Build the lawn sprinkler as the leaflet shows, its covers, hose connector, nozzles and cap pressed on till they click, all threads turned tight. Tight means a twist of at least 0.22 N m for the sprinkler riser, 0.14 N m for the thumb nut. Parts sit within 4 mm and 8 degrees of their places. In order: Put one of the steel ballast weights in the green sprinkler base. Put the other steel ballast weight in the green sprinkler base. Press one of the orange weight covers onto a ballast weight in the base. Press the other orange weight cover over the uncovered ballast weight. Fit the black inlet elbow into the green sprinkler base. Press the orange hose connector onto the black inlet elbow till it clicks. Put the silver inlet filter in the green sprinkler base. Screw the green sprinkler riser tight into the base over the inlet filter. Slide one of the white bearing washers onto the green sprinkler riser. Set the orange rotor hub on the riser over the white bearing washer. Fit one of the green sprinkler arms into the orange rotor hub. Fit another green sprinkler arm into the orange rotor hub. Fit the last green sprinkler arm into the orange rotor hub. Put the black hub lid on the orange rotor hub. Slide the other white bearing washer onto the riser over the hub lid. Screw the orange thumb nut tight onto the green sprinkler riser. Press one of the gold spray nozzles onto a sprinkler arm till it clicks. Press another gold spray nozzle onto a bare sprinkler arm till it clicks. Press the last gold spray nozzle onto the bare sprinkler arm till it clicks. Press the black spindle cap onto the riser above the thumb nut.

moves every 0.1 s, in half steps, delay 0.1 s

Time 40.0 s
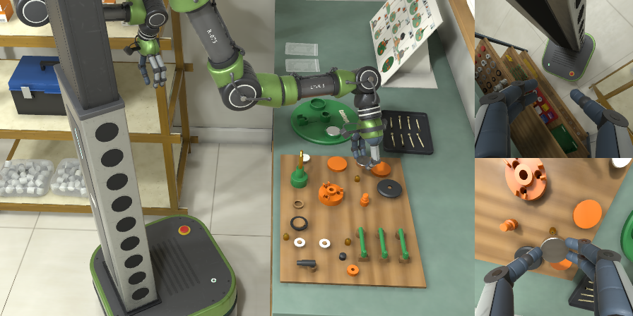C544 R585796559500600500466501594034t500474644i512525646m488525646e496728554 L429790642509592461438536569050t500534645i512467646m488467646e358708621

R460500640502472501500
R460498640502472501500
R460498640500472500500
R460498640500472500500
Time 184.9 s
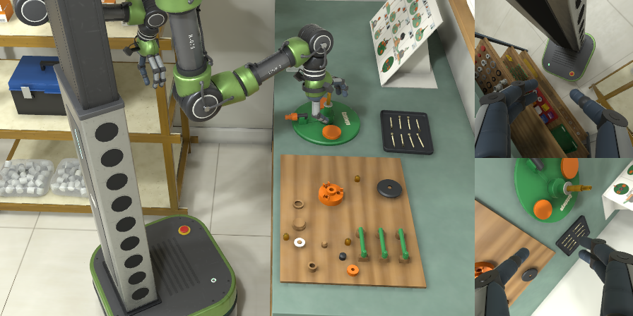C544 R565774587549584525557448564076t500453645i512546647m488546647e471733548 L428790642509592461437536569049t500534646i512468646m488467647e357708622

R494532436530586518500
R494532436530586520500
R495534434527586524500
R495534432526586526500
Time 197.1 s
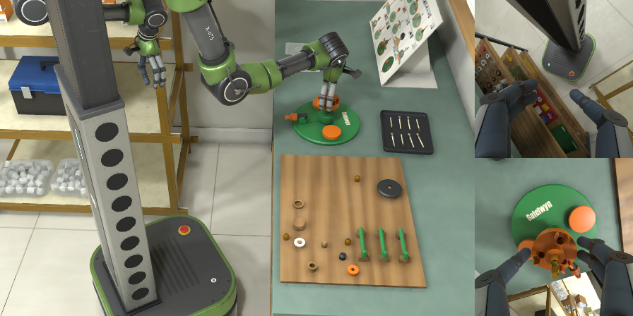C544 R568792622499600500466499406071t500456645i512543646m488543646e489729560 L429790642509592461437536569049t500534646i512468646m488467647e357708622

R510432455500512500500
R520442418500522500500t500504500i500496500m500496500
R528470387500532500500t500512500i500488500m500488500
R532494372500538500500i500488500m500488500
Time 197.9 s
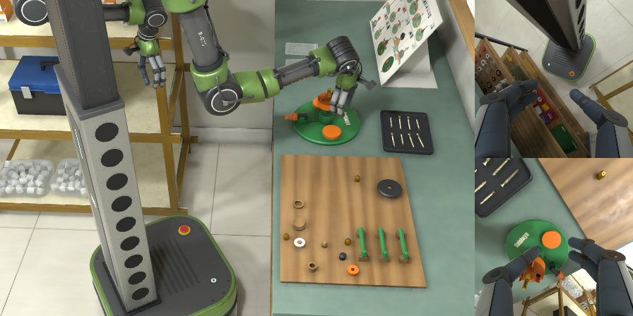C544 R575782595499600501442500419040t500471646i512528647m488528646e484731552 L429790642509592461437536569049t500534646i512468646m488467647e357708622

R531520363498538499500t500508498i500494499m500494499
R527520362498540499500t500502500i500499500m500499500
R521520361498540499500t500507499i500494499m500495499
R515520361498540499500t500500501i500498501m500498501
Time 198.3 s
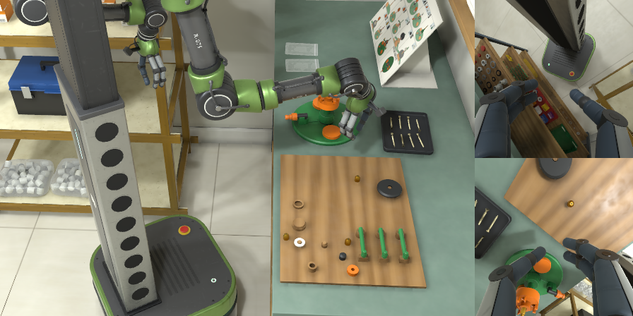C544 R581785573499600500425500433024t500480645i512521646m488521646e483731549 L429790642509592461437536569049t500534646i512468646m488467647e357708622

R506520361498540499500t500504499i500497499m500497499
R500520361498542499500t500498501i500500501m500500501
R492520359499542498500
R486520360499540498500
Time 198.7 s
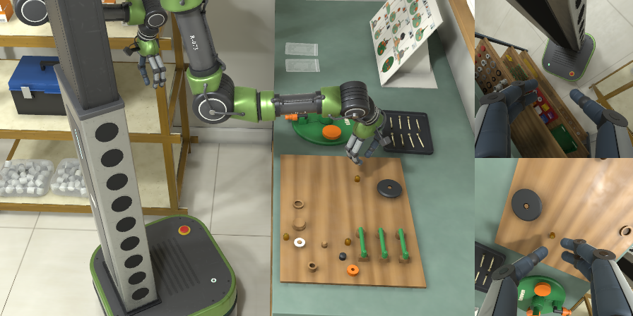C544 R583789550499600500412500453019t500482645i512519646m488519646e481732546 L429790642509592461437536569049t500534646i512468646m488467647e357708622

R484520361498540499500t500499500
R481520362498540499500
R481520362498540499500
R481520362498540499500
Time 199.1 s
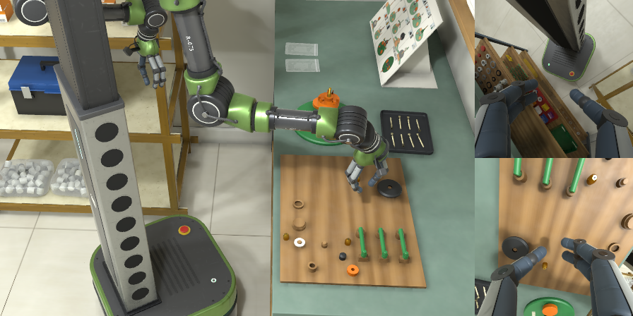C544 R581792526500600501403500474022t500480646i512519647m488520647e480732543 L428790642509592461437536569049t500534646i512468646m488467647e357708622

R481518371498538499500i500500499
R482516381498534499500
R486512407500528500500
R490508429498522499500
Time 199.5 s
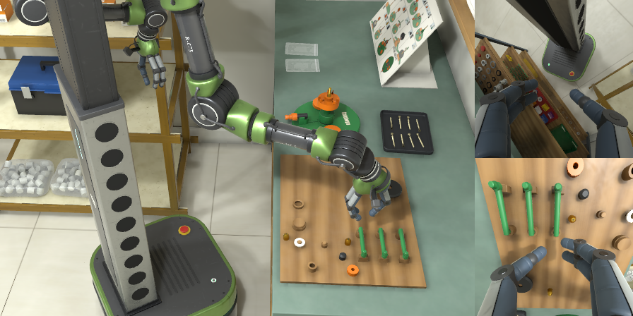C544 R578796505500600501400500496022t500480645i512519646m488520647e482731540 L429790642509592461437536569049t500534646i512468646m488467647e357708622

R494504459
hold
R497500495
hold
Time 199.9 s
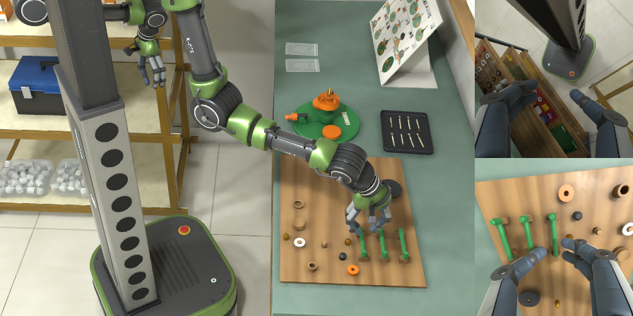C544 R577797495500600500400500505022t500480645i512519646m488520647e484731537 L429790642509592461437536569049t500534646i512468646m488467647e357708622

hold
hold
hold
R499498504
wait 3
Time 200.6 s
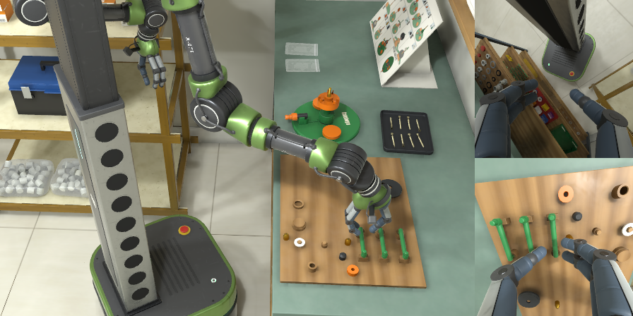C544 R576797495500600500400500505022t500480645i512519646m488520647e483731538 L429790642509592461437536569049t500534646i512468646m488467647e357708622

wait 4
R498520501
R498540501
R498552501
R500548500
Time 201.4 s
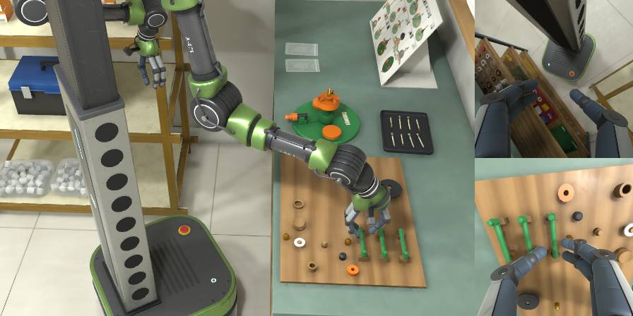C544 R576800496500600500400500505022t500480645i512519646m488520647e484731538 L428790642509592461437536569049t500534646i512468646m488467647e357708622

R500538500500500500500
R498528499
hold
hold
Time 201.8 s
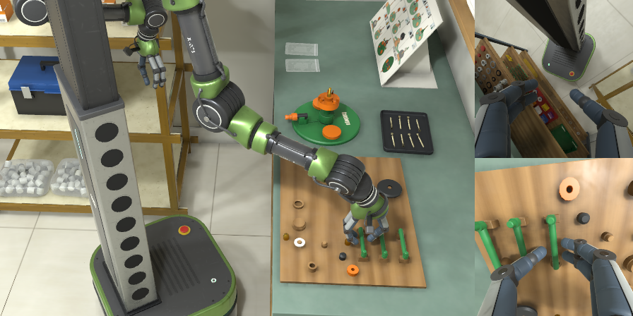C544 R576807496500600500400500505022t500480645i512519646m488520647e485731537 L429790642509592461437536569049t500534646i512468646m488467647e357708622

R498500499500500500500
Rt500504500i500497500m500495499
Rt500505500i500496500m500494499
R499500502t500505500m500494500
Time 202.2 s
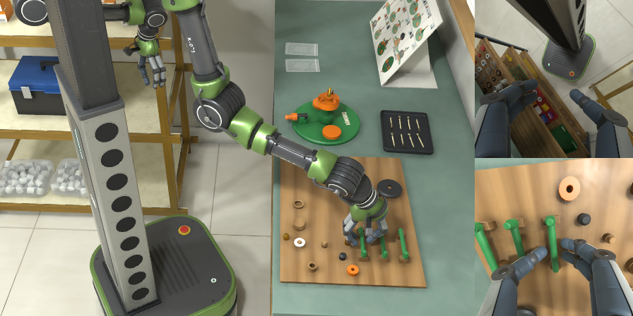C544 R576808495500600500400500505019t500482645i512518646m488517647e485730537 L428790642509592461437536569049t500534646i512468646m488467647e357708622

Rt500505500i500496500m500495500
Rt500505500i500496500m500495500
Rt500505500i500496500m500495500
Rt500500499i500496500m500499500
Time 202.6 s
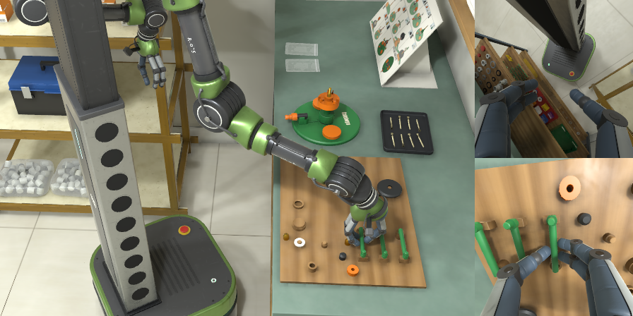C544 R576808496500600500400500505009t500487646i512514646m488512647e485730537 L429790642509592461437536569049t500534646i512468646m488467647e357708622

Rt500504498i500498499m500497498
Rt500510495i500494497m500492496
Rt500516493i500490496m500487495
Rt500517492i500488495m500486494
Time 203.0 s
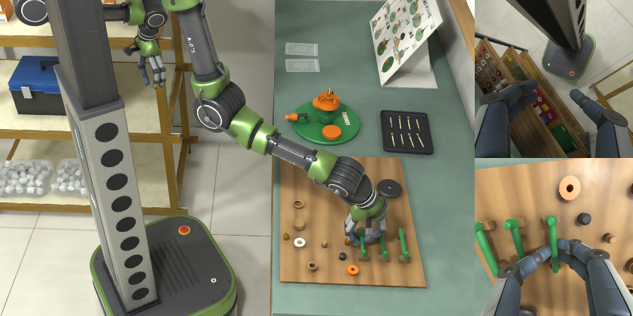C544 R576808496500600500400500505006t500488645i512512646m488511646e485730537 L429790642509592461437536569049t500534646i512468646m488467647e357708622

hold
hold
R498484499t500515493
R498468499
R498448499
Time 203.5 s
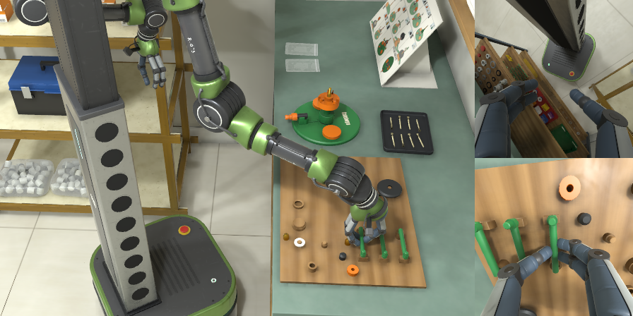C544 R576808496500600500400500505005t500489644i512512646m488511646e485730537 L429790642509592461437536569049t500534646i512468646m488467647e357708622

R499434502
R499422502
R500418506502498501500
R502432538507482506500
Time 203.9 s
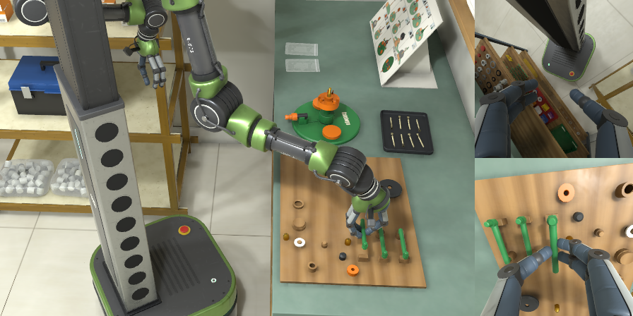C544 R576798495500600500400500505005t500489644i512512646m488511646e484731538 L429790642509592461437536569049t500534646i512468646m488467647e357708622

R505454574514464510500
R507474612521444514500
R510486633524430513500
R511488644522420510500
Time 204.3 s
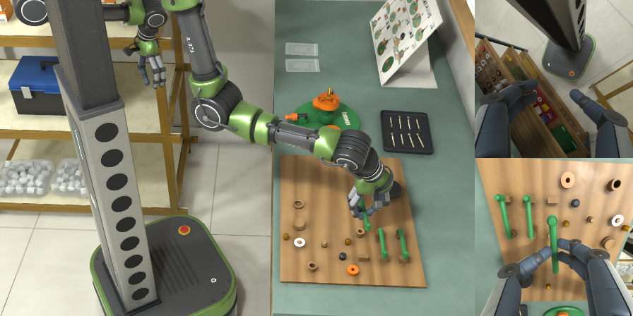C544 R577789505495600505401496489005t500489644i512512646m488511646e484731538 L428790642509592461437536569049t500534646i512468646m488467647e357708622

R512486648519414507500
R512482648515410504500
R514478649510408501500
R513476651504406499500
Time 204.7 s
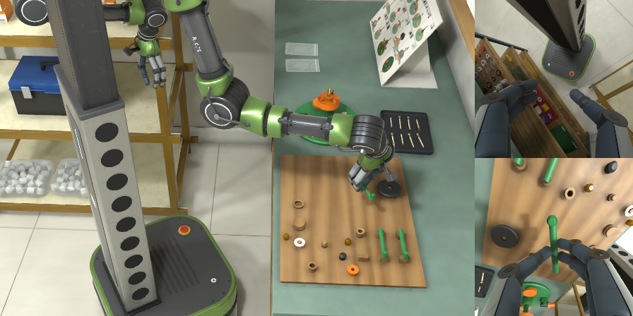C544 R579787529486598511416494445005t500489644i512512646m488511646e490730539 L429790642509592461437536569049t500534646i512468646m488467647e357708622

R513476653499406496500
R508480653493406494500
R506486653490408491500
R498492653488408491500
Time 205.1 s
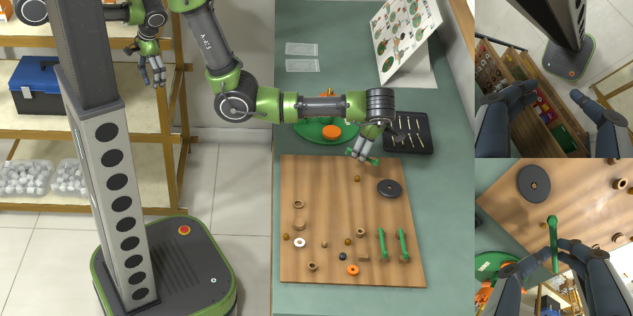C544 R581784553483599503456495410005t500489644i512512646m488511646e496728544 L429790642509592461437536569049t500534646i512468646m488467647e357708622

R492498651490410489500
R489500650498410491500
R491498649506410493500
R500488647516412496500
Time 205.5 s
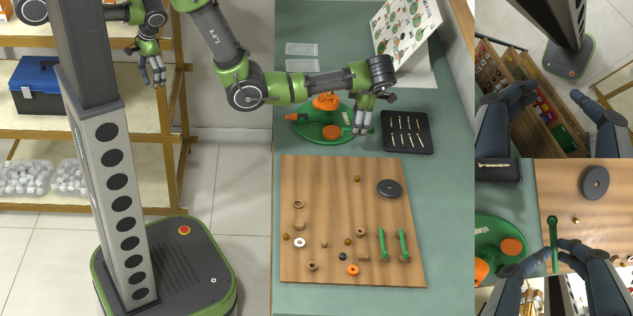C544 R581783578491599489506490401005t500489644i512512646m488511646e502726552 L429790642509592461437536569049t500534646i512468646m488467647e357708622

R509478643521416497500
R516468641524420496500
R516464641524422496500
R501468641518420495500
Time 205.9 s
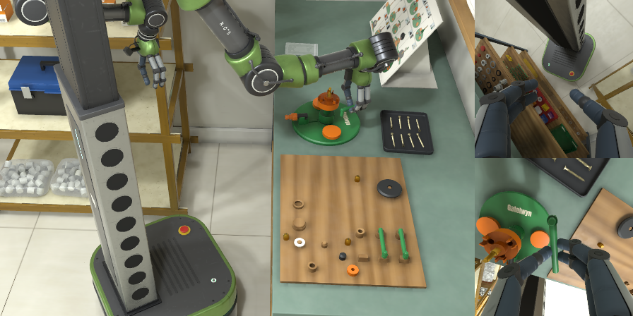C544 R582781602497600496552498415005t500489644i512512646m488511646e511721562 L429790642509592461437536569049t500534646i512468646m488467647e357708622

R483478638512420495500
R458496623505424495500
R443512605499430498500
R438520575496446499500
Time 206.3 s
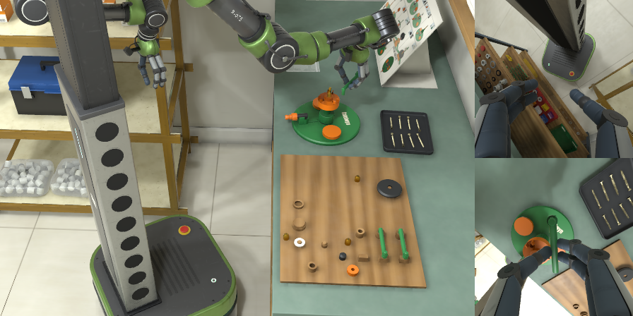C544 R581777625500600503584501446005t500489644i512512646m488511646e519712574 L429790642509592461437536569049t500534646i512468646m488467647e357708622

R448520548494460500500t500514494i500487494m500486494
R467514522496478501500
hold
R494502500
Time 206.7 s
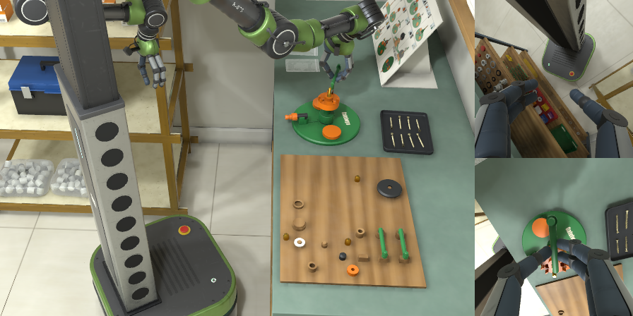C544 R572780635500600500596500470005t500489645i512512646m488511646e519709582 L428790642509592461437536569049t500534646i512468646m488467647e357708622

hold
hold
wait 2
R499498498
R499498496
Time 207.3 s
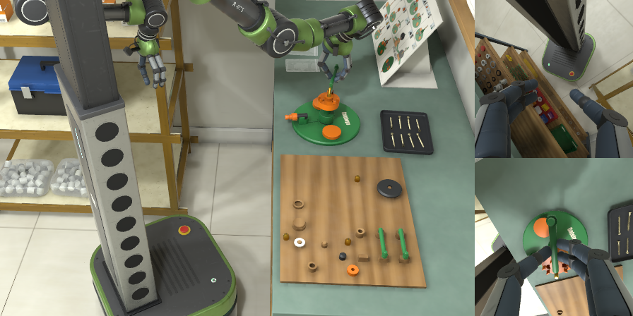C544 R572781636500600500596500472005t500489645i512512646m488511646e519709582 L429790642509592461437536569049t500534646i512468646m488467647e357708622

hold
hold
hold
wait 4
R496506501499494498500
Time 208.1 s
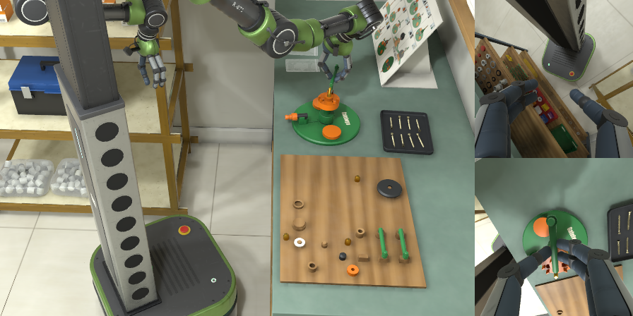C544 R572781635500600500596500471005t500489645i512512646m488511646e519709582 L429790642509592461437536569049t500534646i512468646m488467647e357708622

R493512504498490493500
R493518504
R496520501
R496518499
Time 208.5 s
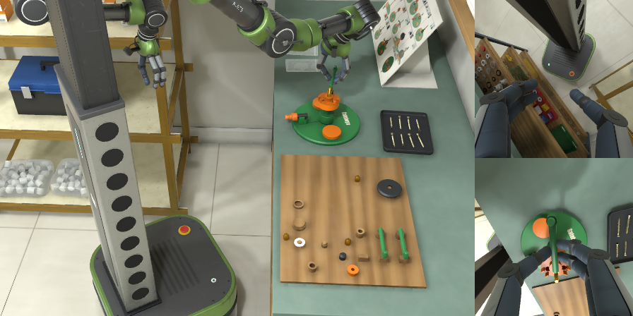C544 R571783636502600499597497475005t500489645i512512646m488511646e518709583 L429790642509592461437536569049t500534646i512468646m488467647e357708622

R499514498
R499512498
R500510500
R498512499
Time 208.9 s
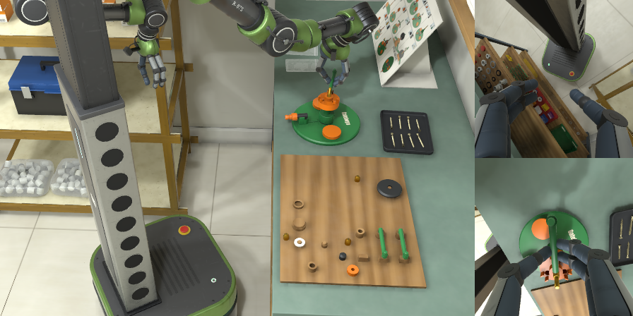C544 R571786636503600499597497476005t500489645i512512646m488511646e518709583 L429790642509592461437536569049t500534646i512468646m488467647e357708622

R498512499
hold
hold
hold
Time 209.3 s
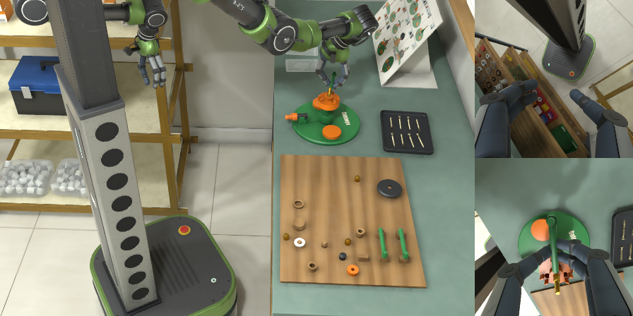C544 R571788636503600499597497476005t500489645i512512646m488511646e519708584 L429790642509592461437536569049t500534646i512468646m488467647e357708622

hold
R499504498
R499508498
R499512498
R499510498
hold
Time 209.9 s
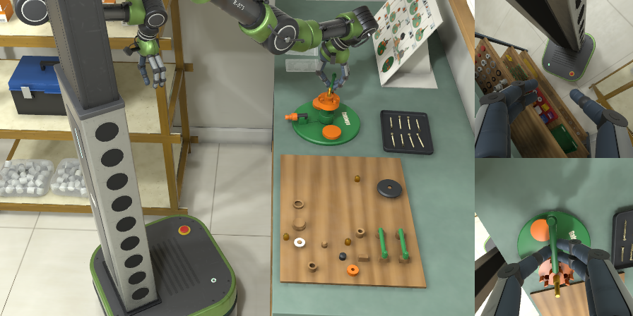C544 R571789636503600499597497476005t500489645i512512646m488511646e519707584 L429790642509592461437536569049t500534646i512468646m488467647e357708622

Rt500511496i500491497m500489496
Rt500504499i500497499m500496499
Rt500499500i500501500m500501500
Rt500498500i500502500m500502500
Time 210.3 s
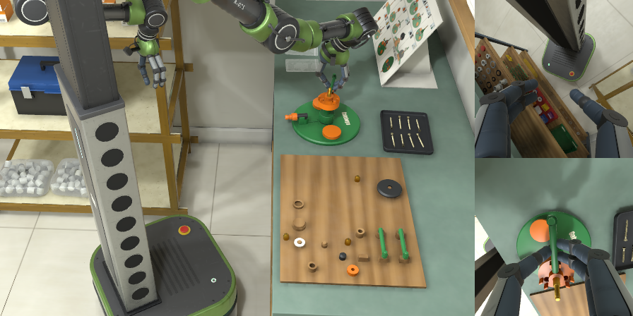C544 R571790636503600499597497476006t500488645i512512646m488511647e520707584 L429790642509592461437536569049t500534646i512468646m488467647e357708622

Rt500498500i500502500m500503500
hold
hold
Rt500498500m500501500
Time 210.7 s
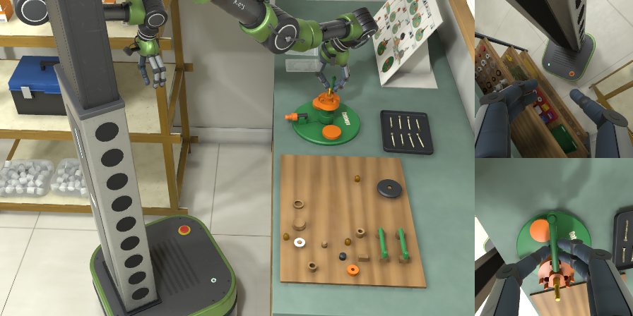C544 R571790636503600499597497476011t500486645i512515646m488514647e520707584 L429790642509592461437536569049t500534646i512468646m488467647e357708622

Rm500501500
Rt500498500i500501500
hold
Rt500499500
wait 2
R499488498
R499474498
R499450496
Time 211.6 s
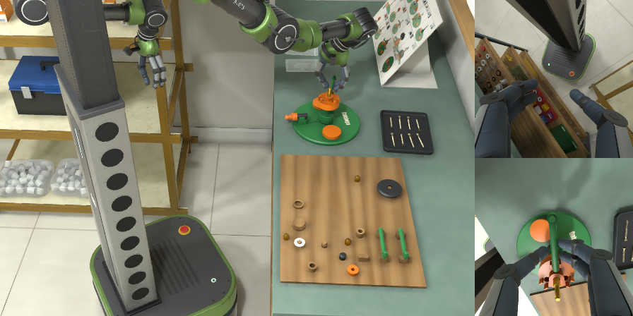C544 R571789636503600499597497476015t500483645i512516646m488515647e520707584 L429790642509592461437536569049t500534646i512468646m488467647e357708622

R498430491501506498500t500497500i500503501m500504500
R501418473506522491500
R502414453513542483500t500497500i500503500m500503500
R504428424514556487500
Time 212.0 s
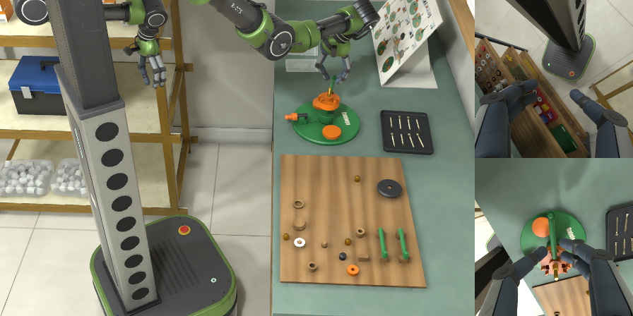C544 R571780635504600499596496472019t500481645i512517647m488518647e516712581 L429790642509592461437536569049t500534646i512468646m488467647e357708622

R510454393507566498500
R514486369499570510500
R520512356493574517500
R521526354493576517500
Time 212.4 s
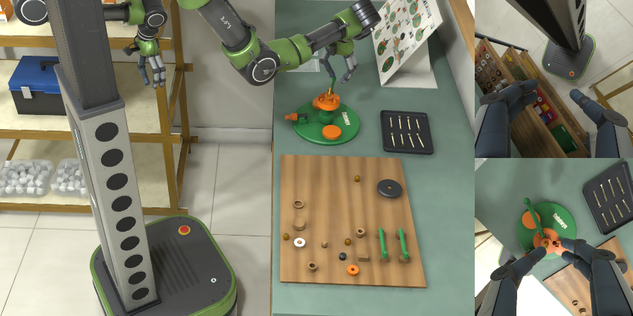C544 R573771620508600502581495442022t500480645i512519646m488519647e507721568 L428790642509592461437536569049t500534646i512468646m488467647e357708622

R519530354497580512500
R516530355498584506500
R514530355499586502500
R514530355500588500500
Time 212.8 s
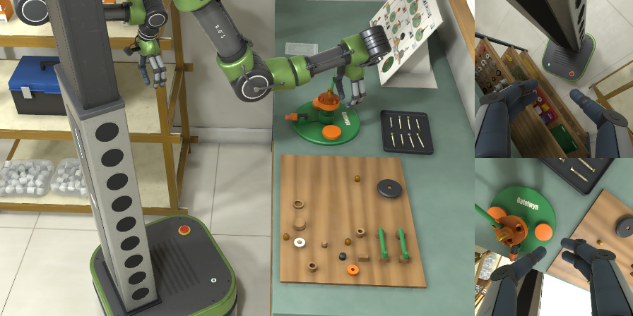C544 R577776596500600498548498412022t500480645i512519646m488519647e502725557 L429790642509592461437536569049t500534646i512468646m488467647e357708622

R517530353501588498500
R519532354501588498500
R519530354501588498500
R518532356500586500500
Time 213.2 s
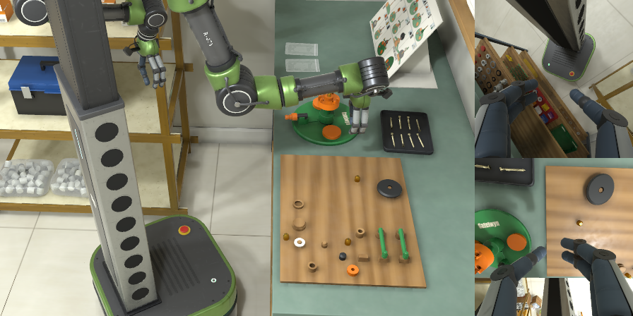C544 R579781572499600499499499400022t500480645i512519646m488519647e494729549 L428790642509592461437536569049t500534646i512468646m488467647e357708622

R516530355498586499500
R516530355498586499500
R516530355499588498500
R519530354499588498500
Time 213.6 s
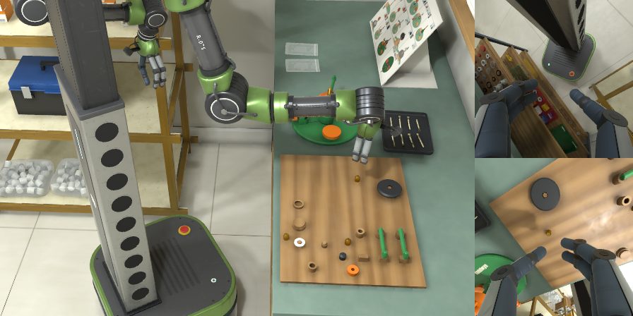C544 R583786548498600500452499412022t500480645i512519646m488519647e490730544 L429790642509592461437536569049t500534646i512468646m488467647e357708622

R519532354499588498500
R519532354498588499500
R518530356498588499500
R517528360496584499500
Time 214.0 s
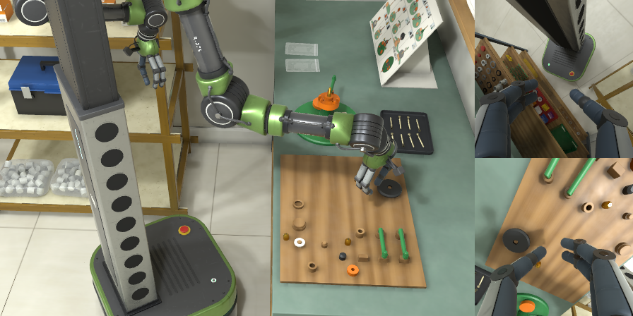C544 R586791524499600501415500447022t500480645i512519646m488519647e489730540 L429790642509592461437536569049t500534646i512468646m488467647e357708622

R516526370496578499500
R513522390496566499500
R511518414498552499500
R507512444498534499500
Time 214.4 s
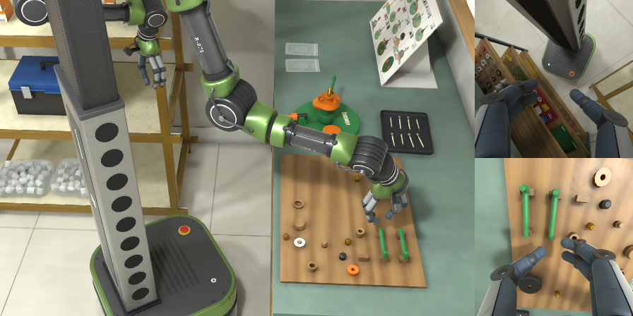C544 R588796502499600501401499490022t500480645i512519646m488519647e493728535 L429790642509592461437536569049t500534646i512468646m488467647e357708622

R504506470498518499500
hold
hold
hold
